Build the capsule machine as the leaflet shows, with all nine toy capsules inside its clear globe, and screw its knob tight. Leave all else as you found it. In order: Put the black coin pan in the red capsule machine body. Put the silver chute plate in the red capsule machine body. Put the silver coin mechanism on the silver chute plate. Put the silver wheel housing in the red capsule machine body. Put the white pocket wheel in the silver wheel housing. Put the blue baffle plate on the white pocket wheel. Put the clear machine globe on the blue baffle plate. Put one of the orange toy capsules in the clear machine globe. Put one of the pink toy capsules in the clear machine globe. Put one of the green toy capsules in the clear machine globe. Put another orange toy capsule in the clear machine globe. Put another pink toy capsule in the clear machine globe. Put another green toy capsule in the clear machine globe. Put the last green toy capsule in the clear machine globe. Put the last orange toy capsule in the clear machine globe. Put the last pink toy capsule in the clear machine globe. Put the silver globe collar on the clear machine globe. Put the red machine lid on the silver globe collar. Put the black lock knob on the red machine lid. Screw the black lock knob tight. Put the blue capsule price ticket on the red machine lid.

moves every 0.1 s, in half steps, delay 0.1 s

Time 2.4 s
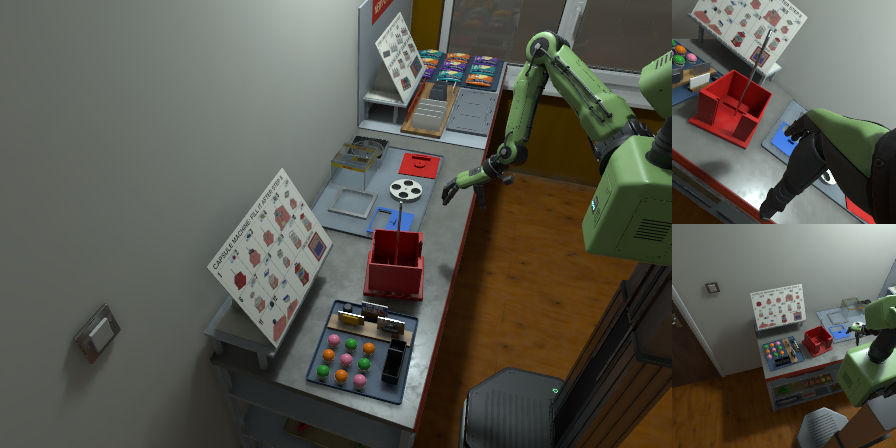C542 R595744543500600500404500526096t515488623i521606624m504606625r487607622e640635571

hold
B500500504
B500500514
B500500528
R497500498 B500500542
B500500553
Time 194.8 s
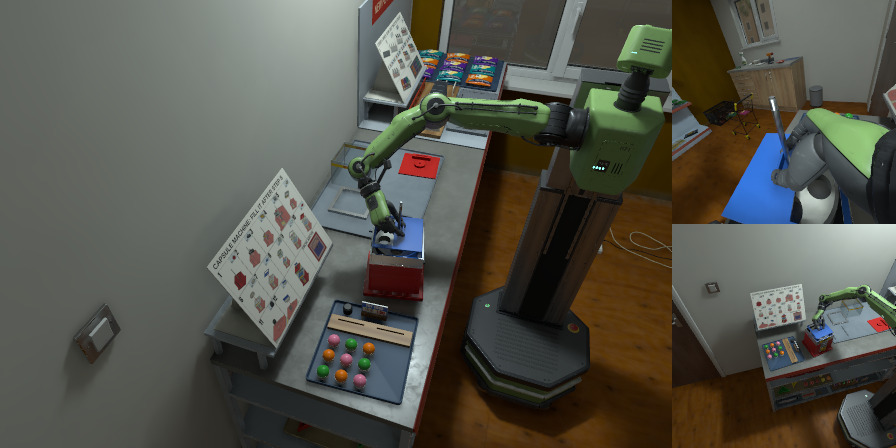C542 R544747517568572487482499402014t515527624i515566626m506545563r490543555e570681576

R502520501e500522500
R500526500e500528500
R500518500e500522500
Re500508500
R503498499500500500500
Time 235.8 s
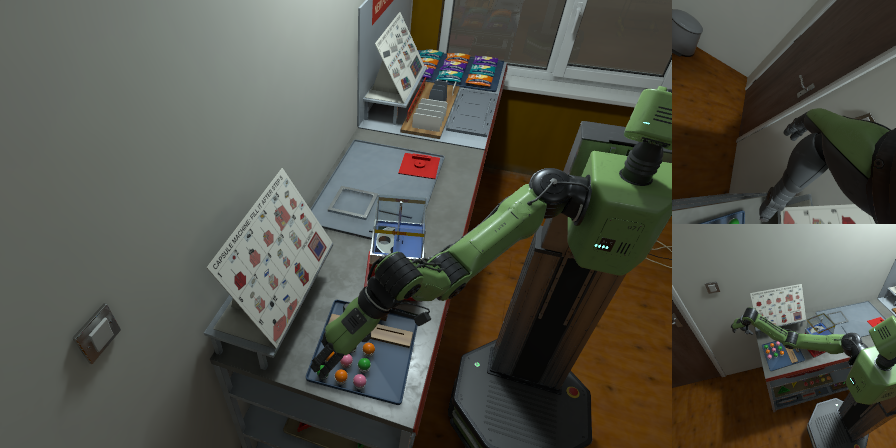C542 R496711380483596522424501436096t515488623i523606624m506606625r490540567e554710426

B579500501
B578500501
B578500501
B577500501
B576500501
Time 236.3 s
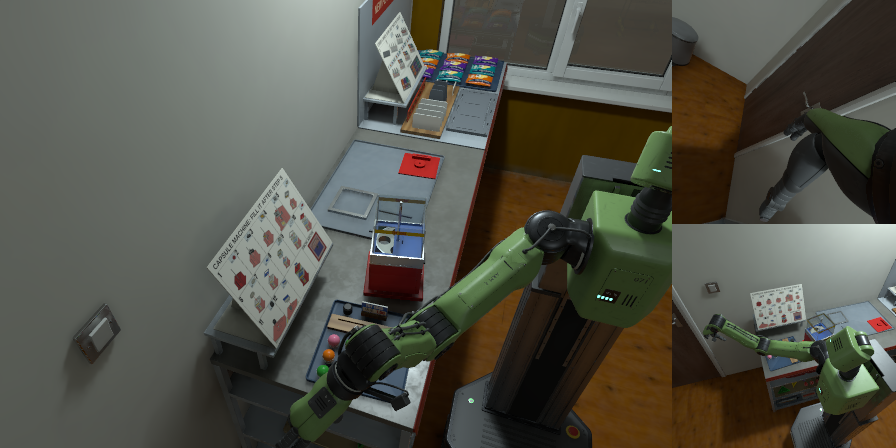C542 R482711340483596522424501435096t515488623i523606624m506606625r490540567e540710387

B575500501
B574500501
B572500501
B570500501
B568500501
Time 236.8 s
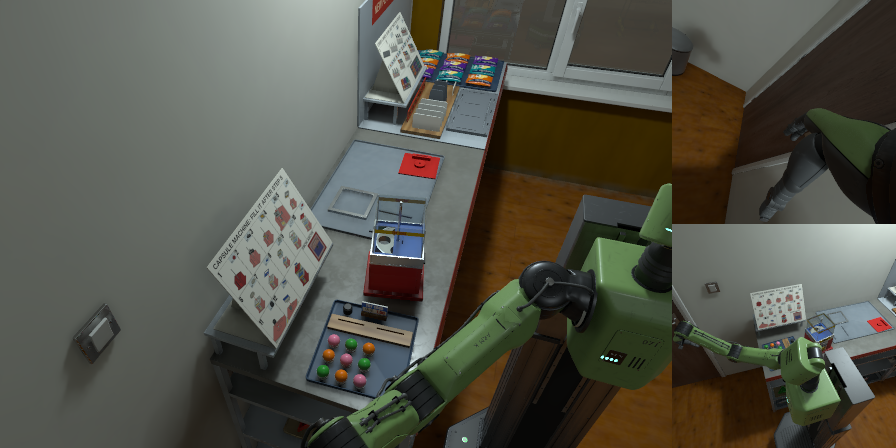C542 R470711303483596522424501435096t515488623i523606624m506606625r490540567e527710350

B566500501
B564500501
B561500500
B558500500
B555500501
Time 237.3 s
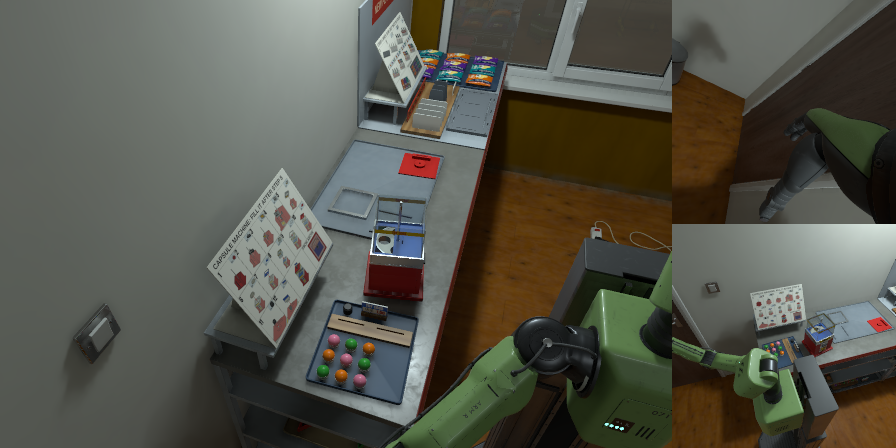C542 R459711271483596522424501435096t515488623i523606624m506606625r490540567e516710319

B552500501
B549500501
B546500500
B542500500
B538500500
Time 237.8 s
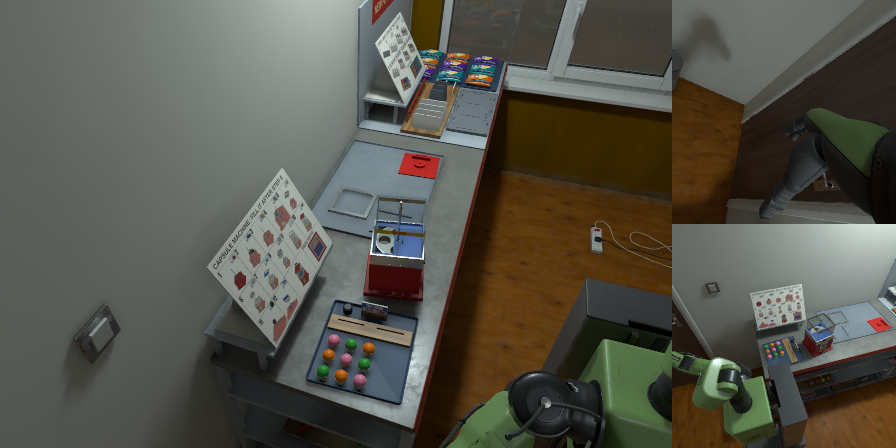C542 R450711246483596522424501435096t515488623i523606624m506606625r490540567e508710295

B534500501
B530500501
B527500501
B523500500
B518500500
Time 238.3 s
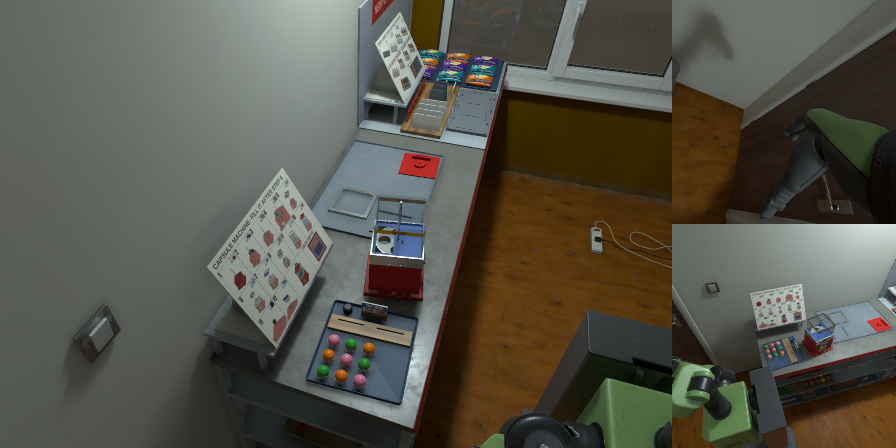C542 R445711230483596522424501435096t515488623i523606624m506606625r490540567e503710280

B514500500
B510500500
B506500500
hold
hold
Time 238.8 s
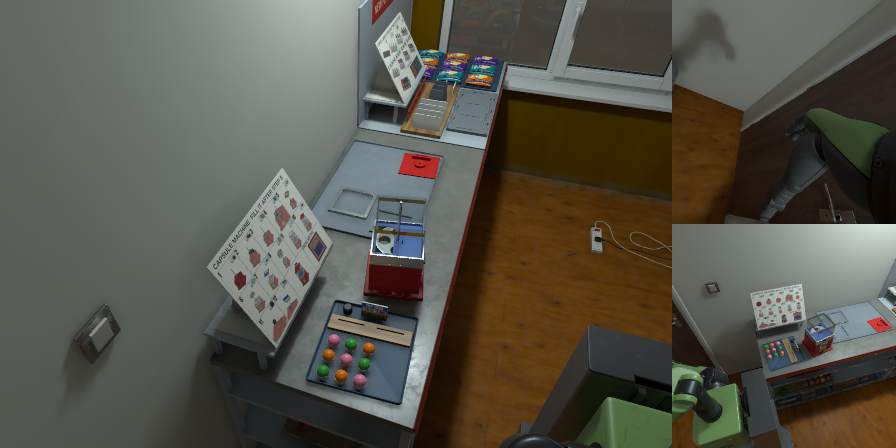C542 R443711224483596522424501435096t515488623i523606624m506606625r490540567e501710275

hold
hold
hold
R513524498501504498500t500504501i501495501m500497500
R526548499499508497500t500512502i501484502m500489500
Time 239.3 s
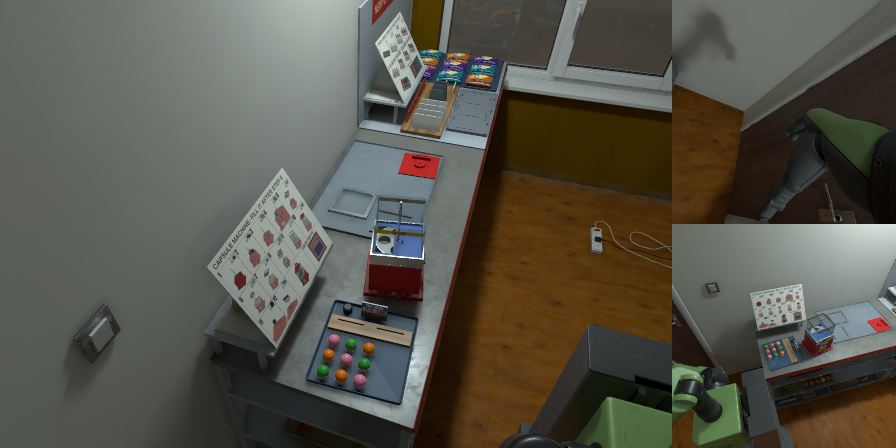C542 R443711224483596522424501435096t515488623i523606624m506606625r490540567e502711276

R540570497499512497500t500514501i500484501m500488500
R549582498498512495500t500511500i500487500m500488500
R554590498499514493500i500489500m500488500
R555592501497514494500i500489500m500488500
R555592503497514494500t500503498i500495500m500488500
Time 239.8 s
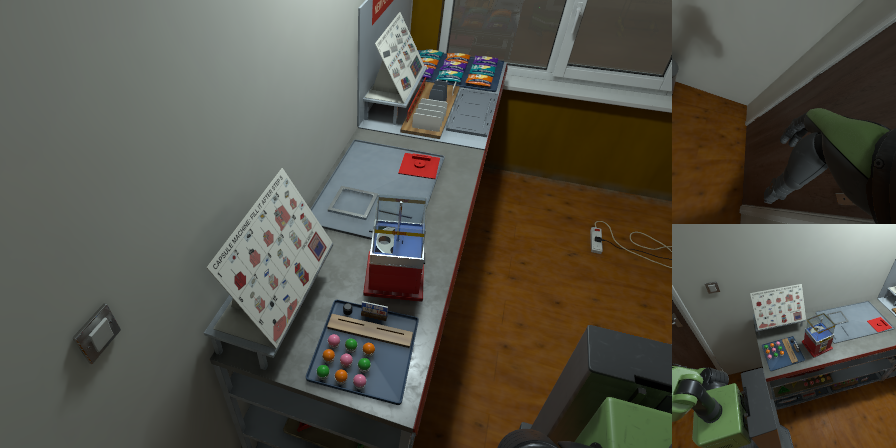C542 R455731224490597522418504443066t515504625i524583625m506587625r490540567e507728281

R557592504495512493500t500510500i500496500m500495500
R556590506495512493500t500507500i500499500
R558590507496512491500t500505500i500495500m500497499r500500499
R557590509494512490500i500499500m500497500
R557590509493512492500m500499500
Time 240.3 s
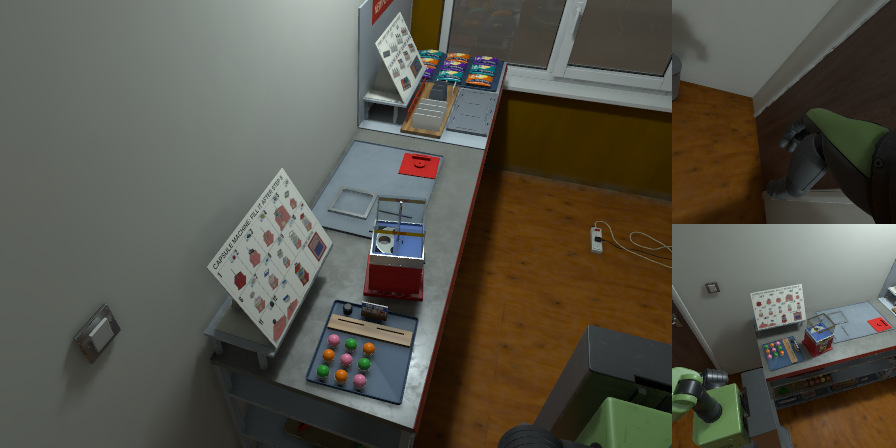C542 R470755226498598518412507453050t515512624i524576625m506578625r490540566e515744290

R558588512491512491500t501509499i500497499m500496499r500500499
R555586512491512491500t500503500i500501500m501500500r500501500
R550578512493510492500t500505500i500498500m500498500
R544568511493508492500t500499501i500502501m500502501r500500501
R536552509495506493500t500499500i500501500
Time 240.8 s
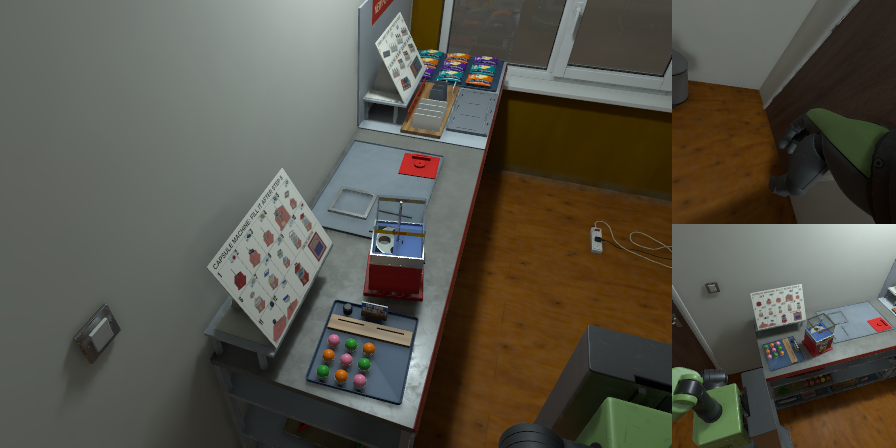C542 R484777229508599511409511461043t515518624i524575625m506576625r490541566e524756300

R527538506496504495500
R515522502497502496500
hold
hold
R500498500
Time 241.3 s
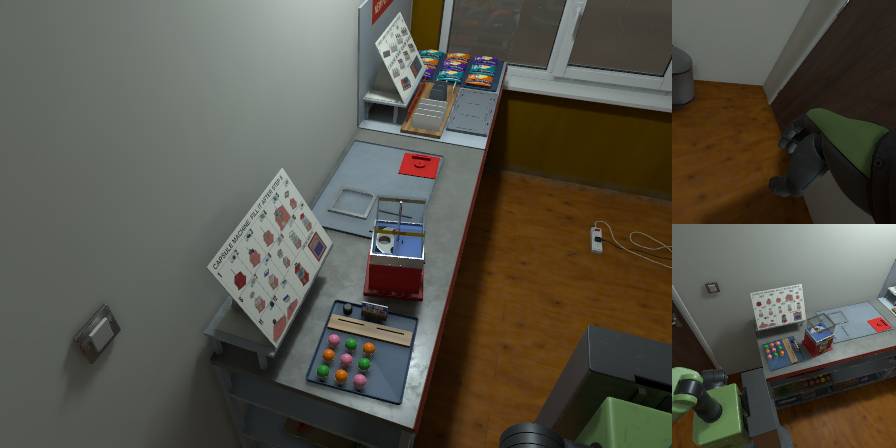C542 R489784230511599508408513463046t515516624i524577625m506578626r490540566e527758302

hold
B500500497
B500500491
B500500483
B500500475
R499500502 B500500468
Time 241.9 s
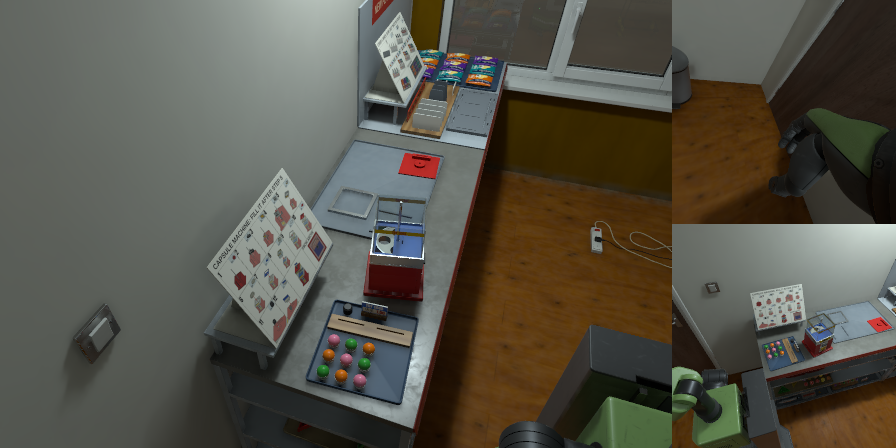C542 R486784234511599508407513466046t515516624i524577625m506578626r490540566e526758306

B500500462
B500500456
R501500503500500500500 B500500450
B500500444
B500500439
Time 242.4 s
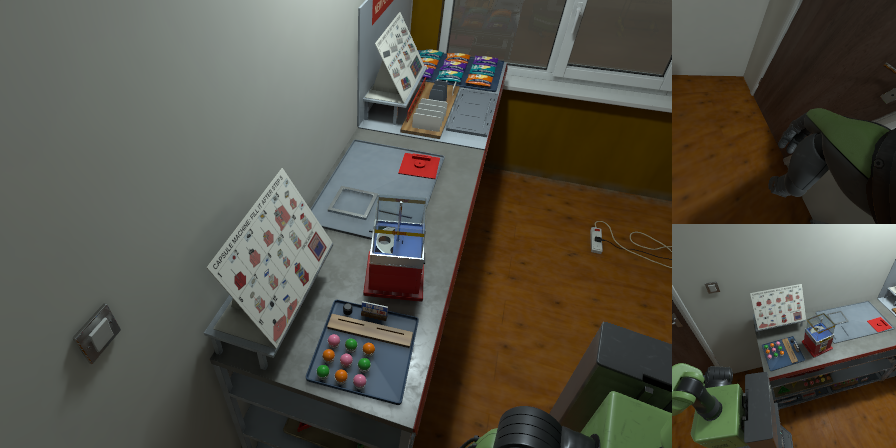C542 R474784255512599506403513481046t515516624i524577625m506578626r490540566e524758321

R500500500 B500500434
B500500430
B500500426
B500500422
R499500502500502500500 B500500418
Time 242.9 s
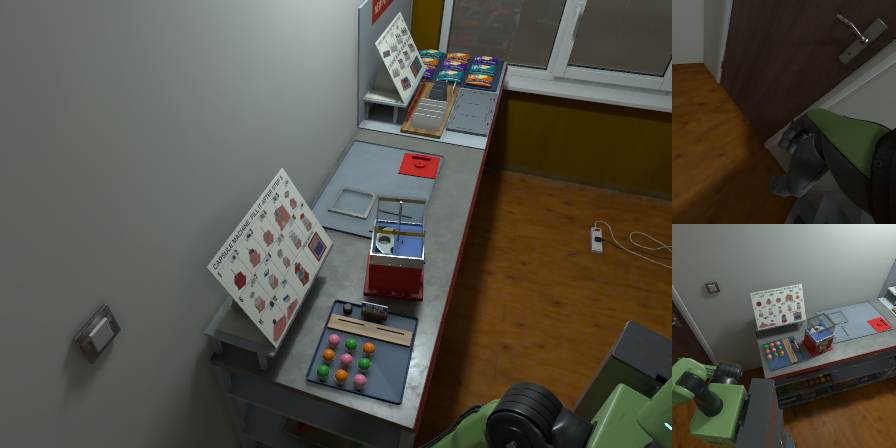C542 R461784293514599503401513506046t515516624i524577625m506578626r490540566e526758345

B500500416
B500500414
B500500413
B500500412
B500500412
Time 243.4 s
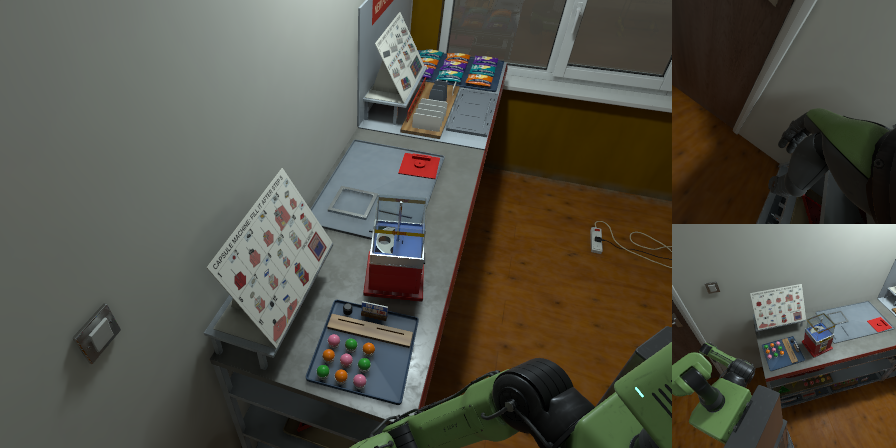C542 R458784342514599499408514537046t515516624i524577625m506578626r490540566e537758371

B500500412
B500500413
B500500414
B500500416
B500500419
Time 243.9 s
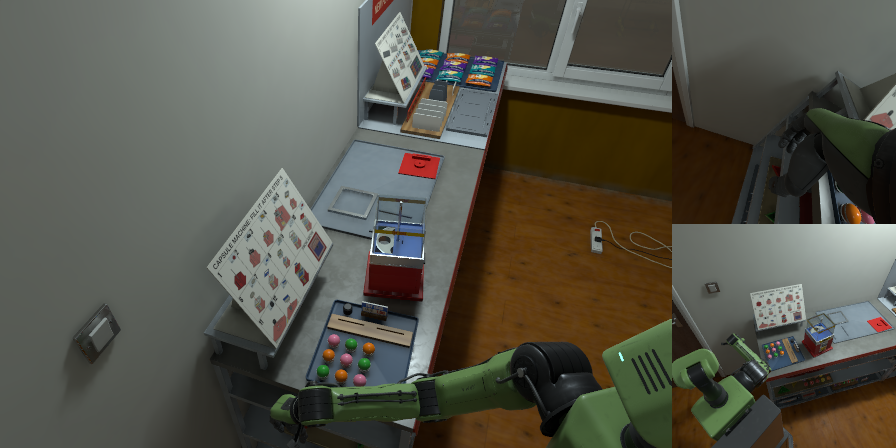C542 R471784390513599494424514564046t515516624i524577625m506578626r490540566e555758393

B500500423
B500500427
R501498498 B500500431
B500500436
B500500440
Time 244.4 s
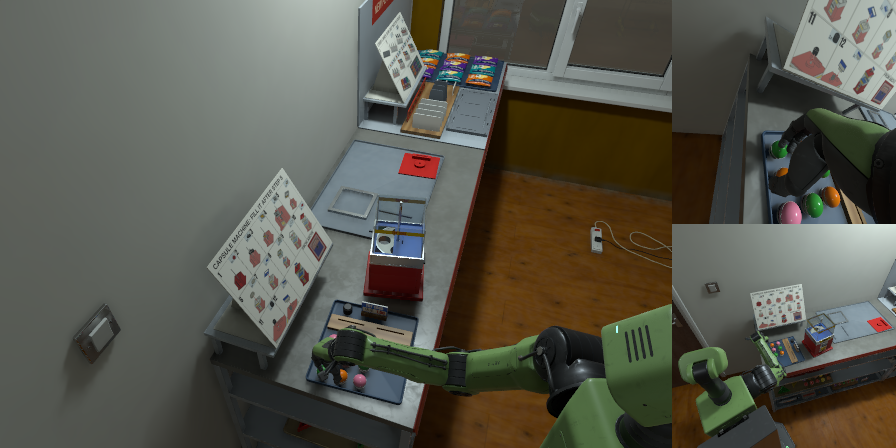C542 R494784426511599491444514582046t515516624i524577625m506578626r490540566e575758406

R500500500 B500500446
B500500452
B500500459
B500500465
R498500499500498500500 B500500471
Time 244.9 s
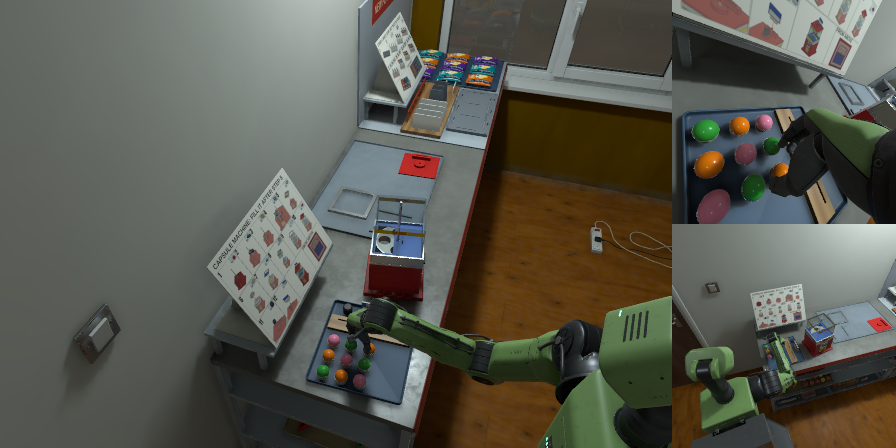C542 R514784445509599489459514590046t515516624i524577625m506578626r490540566e589758412

B500500478
B500500486
R498498499 B500500493
hold
hold
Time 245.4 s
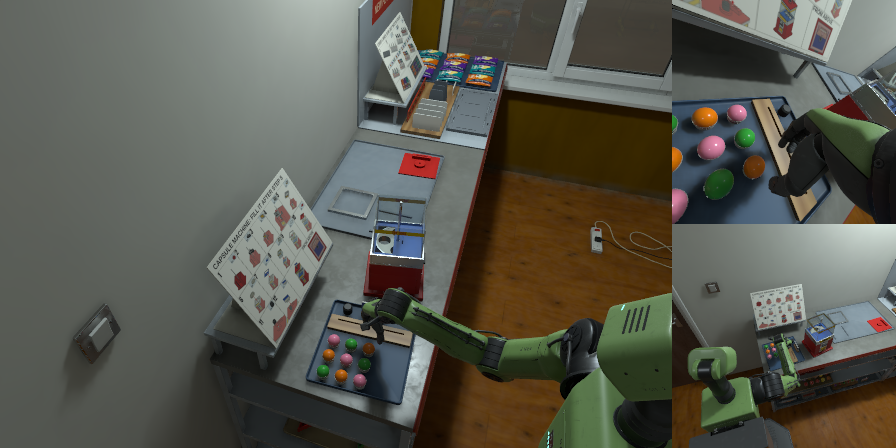C542 R521784451508599489464514592046t515516624i524577625m506578626r490540566e593758413

R498502499
R493516492498502503500
R486530483497502510500
R485540478496502511500
R485540478496502511500
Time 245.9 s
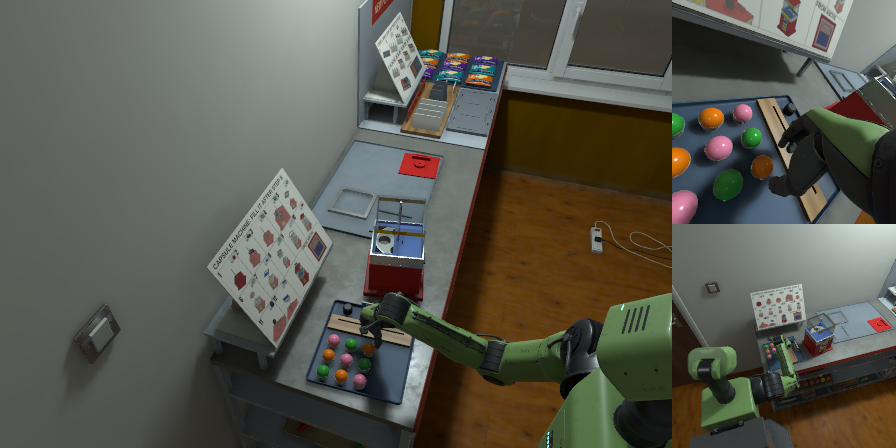C542 R519789448503599487464514592046t515516624i524577625m506578626r490540566e594760410

R486534481496504511500
R490526485
R493514492498502503500
R497504496499500502500
hold
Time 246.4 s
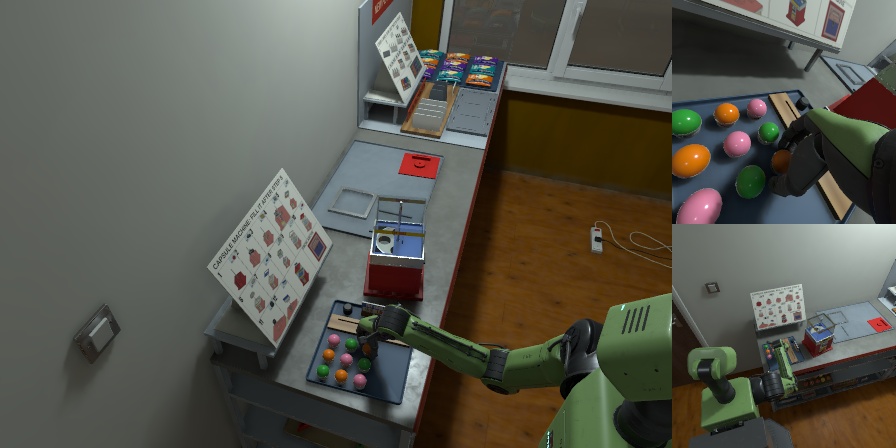C542 R516795445497599484465514593046t515516624i524577625m506578626r490540566e595762406

R500500500t500504500i500496500m500495500
Rt500505500i500495500
Rt500505500i500495500m500494500
R502500501t500504500i500495500m500494500
Rt500504500i500495500m500494500
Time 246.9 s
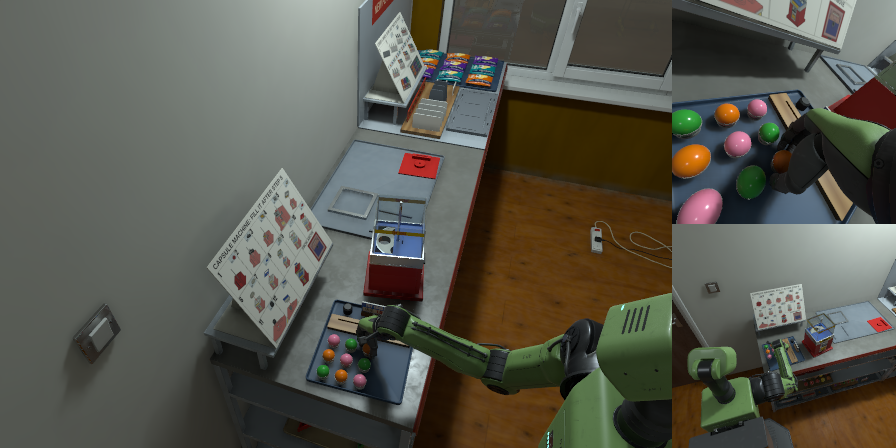C542 R516795445497599484465514593034t515522624i524571625m506571626r490540566e595762406

R500500500i500495500m500500499
Rt500499500i500495500
Rt500501500i499500500m500498499
Rt500506499i499499499m500495499r500500499
Rt501510498i499498499m500494499r500500497
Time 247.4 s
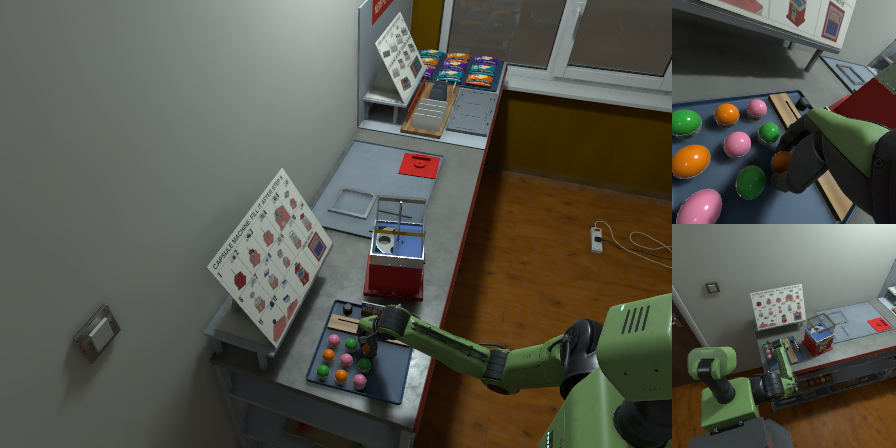C542 R516795445497599484465514593031t515522624i523567625m506569625r490540566e595762406

Ri500497499
Rr500500497
Rt500507499r500500497
Rr500500497
Rt500508499r500500497
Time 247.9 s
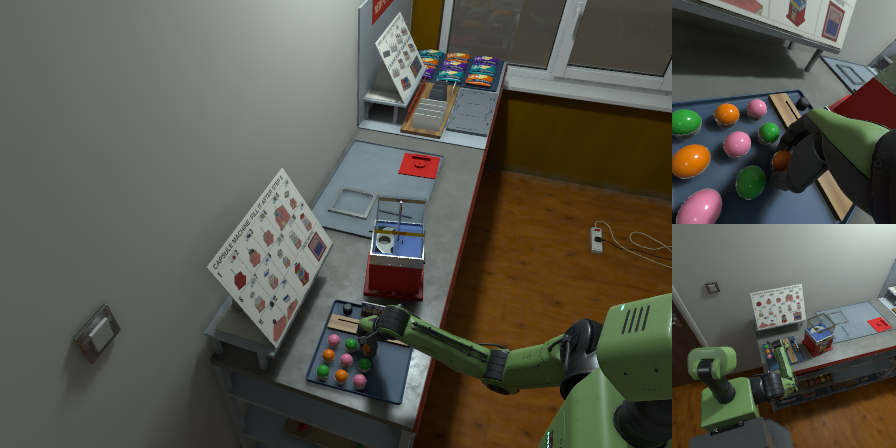C542 R516795445497599484465514593030t516523624i524567625m506569625r490540561e595762406

Rr500501497
hold
Ri500497499r500501498
Rt500509498m500494498r500501498
hold
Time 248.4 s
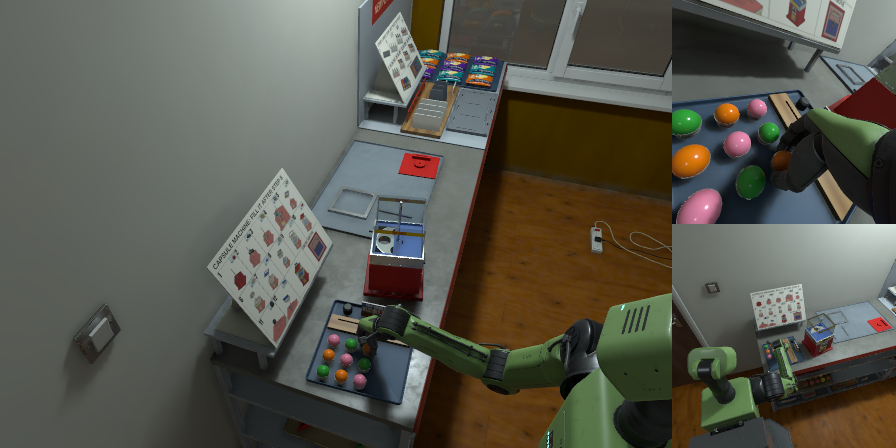C542 R516795445497599484465514593030t516523624i524567625m506569625r490542557e595762406

Rr500501499
Rt500510498i499496500
hold
R502490505502502501500
R503474515503502499500
R508454527506504497500t500511498
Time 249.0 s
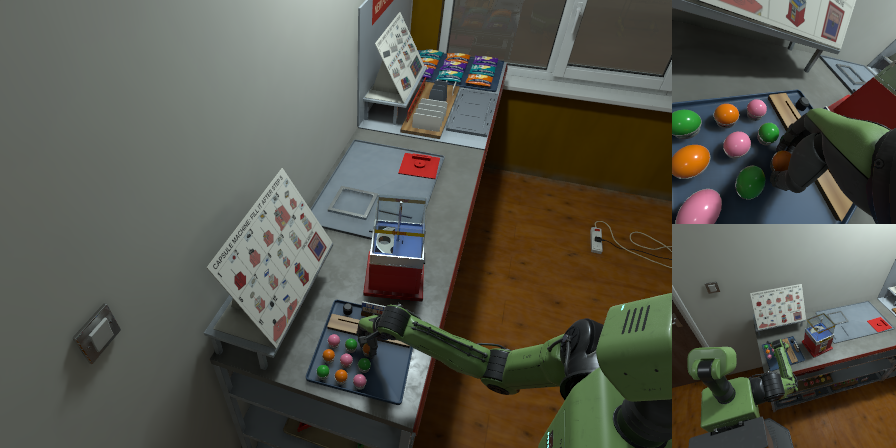C542 R516794446497599485466513593030t516523624i524567625m506569625r490543556e595761408

R512434539509506496500m500493498
R518422546513508498500
R519412552513508498500
R521408553514508496500
R521406553514510496500
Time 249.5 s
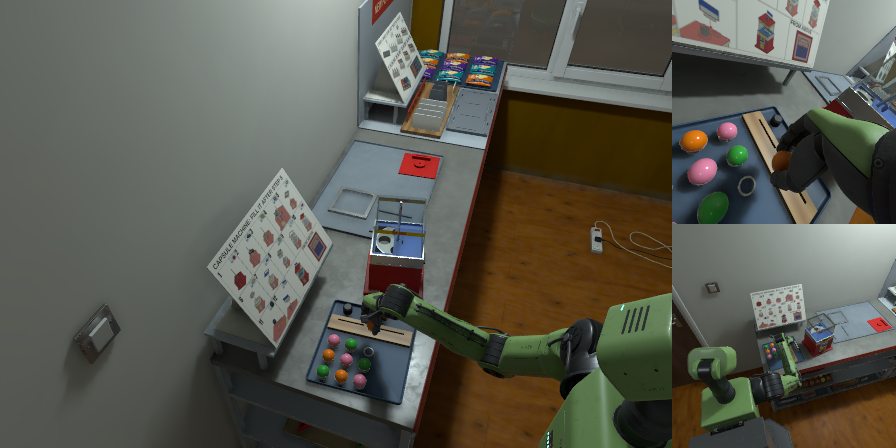C542 R520775457499600495472505596029t516523624i524567625m507569625r490543556e593754418

R524406552514510499500
R524406552514510499500
R525406553514508496500
R526408551514508496500
R526408551513510498500
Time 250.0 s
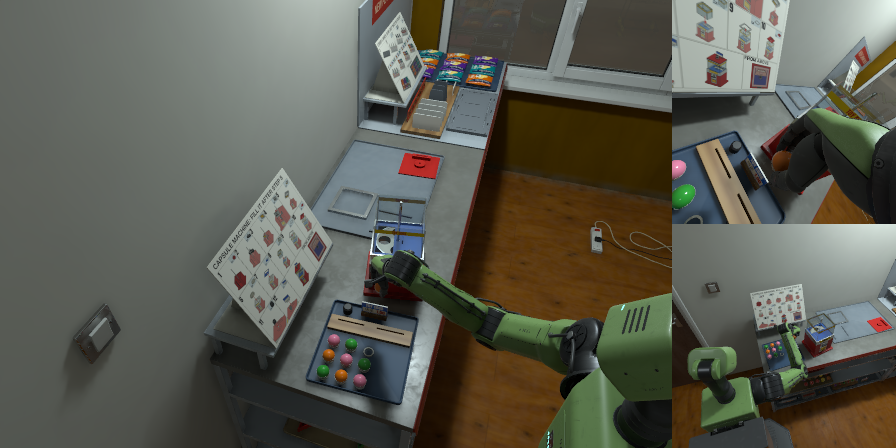C542 R526750472501600507480493598029t516523624i524567625m507569625r490543556e591743430

R529408551512510500500
R531410552513510498500
R534418554513510498500
R537428557510510499500
R541440562506514497500
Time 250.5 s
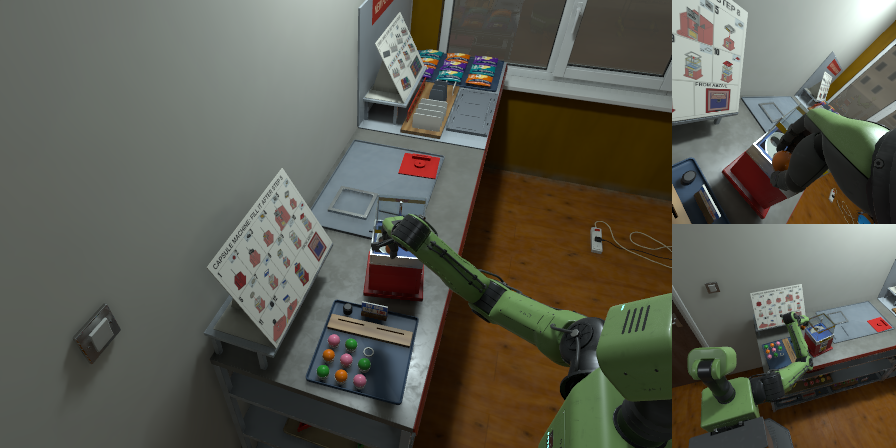C542 R534727486503598517488483598029t516523624i524567625m507569625r490543556e591730440

R548454566501516494500
R556468568498520492500
R554482563495520493500
R545494550492516493500
R528502532491510495500
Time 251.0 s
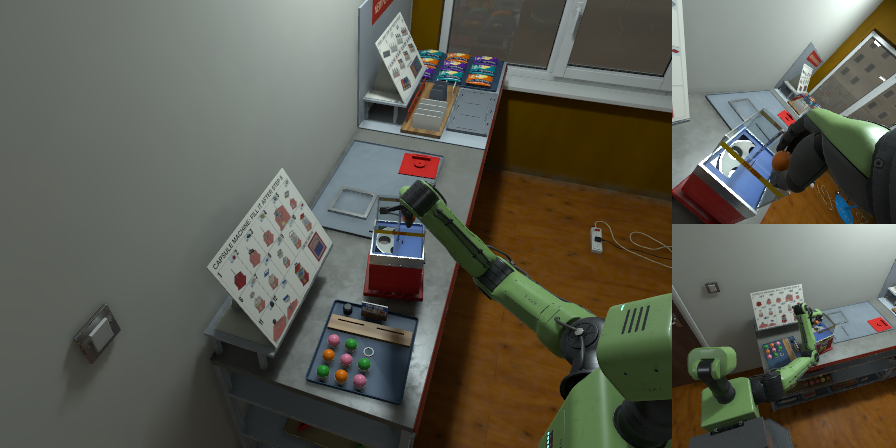C542 R547718502511598515503485599029t516523624i524567625m507569625r490543556e593720447

R511502513497506498500
hold
R501500498
hold
hold
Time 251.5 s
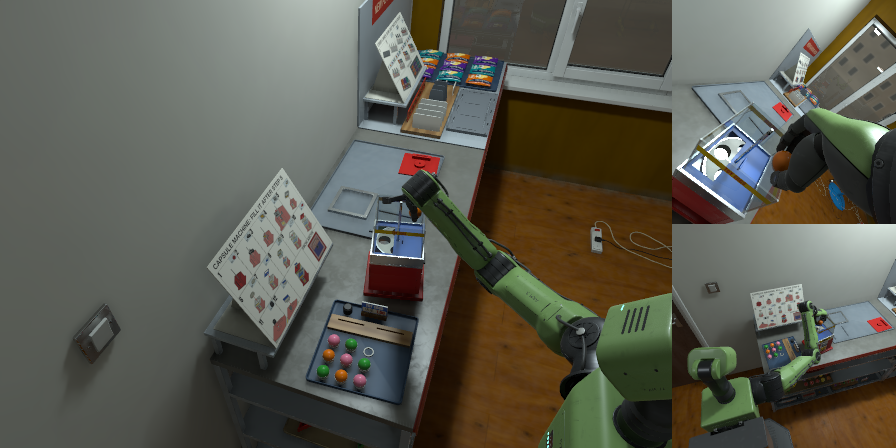C542 R549719505513598512506488599029t516523624i524567625m507569625r490543556e593719447

R499514511494502499500
R500528521488504498500
R499538527483506497500
R499540527482506499500
R499544527482508499500
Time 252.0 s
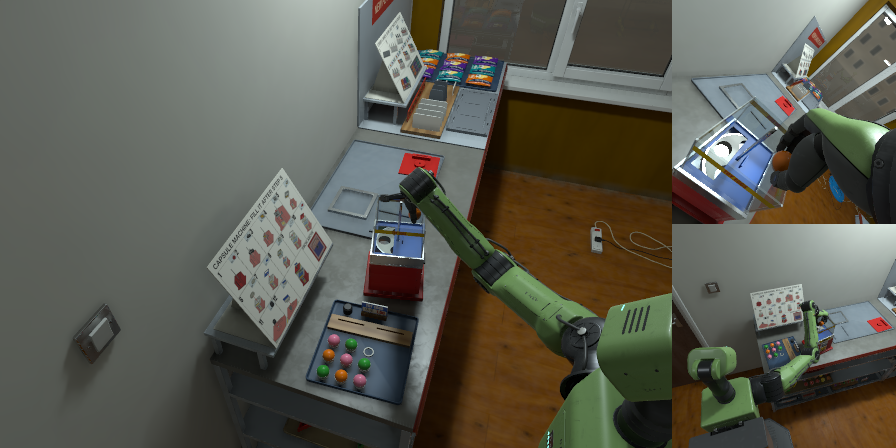C542 R549725509514599502510497599029t516523624i524567625m507569625r490543556e590717447

R499546527481506501500
R499546522482506499500
R499542518486504501500
R500532516488504500500
R500522512492502502500t500508498i500497499m499495498
